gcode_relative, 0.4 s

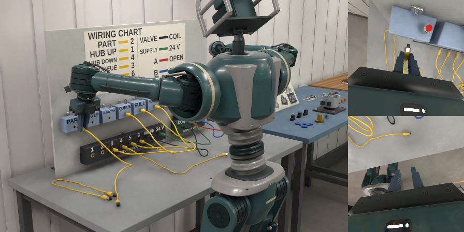R 299 -308 277, -26 0 -97, 1 -100 0, 28. L 569 245 214, 26 0 -97, 1 -100 1, 12. Base. Camera -870 1281 723, 66 -71 -26, -73 -68 -1

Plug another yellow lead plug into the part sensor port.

T2 G91 G1 X0.2 Y0.2 Z-0.5 A0.0 B0.0 C0.0 S0.0
